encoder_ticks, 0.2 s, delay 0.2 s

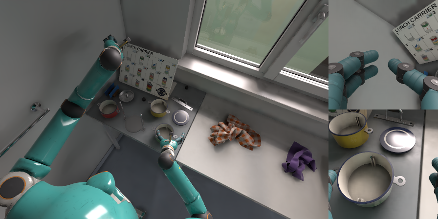R joints 36 38 -32 125 14 -78 135, 519 -133 125, 80 17 -58, 22 -98 0, 126, tips 0 -74 146, 12 73 147, -12 73 147. L joints 94 27 -22 75 -1 -109 74, 662 221 506, 76 48 -43, -6 -62 -78, 13, tips 0 15 146, 12 -14 147, -12 -14 147. Torso joints 483. Base. Camera 139 -217 997, 50 17 -85, 38 -92 4
2454,2483,1684,3474,2206,1156,3580,126,0,-74,146,12,73,147,-12,73,147,3118,2356,1802,2900,2032,810,2893,13,0,15,146,12,-14,147,-12,-14,147,483,0,0,2048

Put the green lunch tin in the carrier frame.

2452,2485,1686,3474,2209,1159,3579,126,0,-74,146,12,73,147,-12,73,147,3120,2354,1800,2896,2031,811,2894,12,0,15,146,12,-14,147,-12,-14,147,483,-1,24,2064
